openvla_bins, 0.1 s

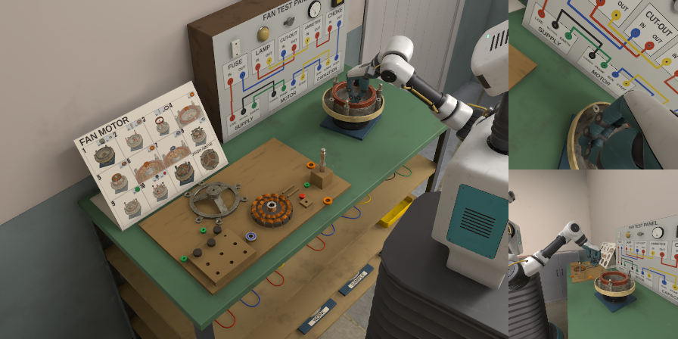R 316 -221 1595, 2 74 67, -71 -46 53, 0, tips 15 42 124, 24 50 125, 6 51 125, -10 41 60, -21 40 54. Base. Camera 1098, -4 -74 -67

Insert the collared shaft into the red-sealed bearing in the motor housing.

124 132 123 128 117 118 0 128 128 128 128 128 128 128 128 128 128 128 128 128 128 128 128 128 128
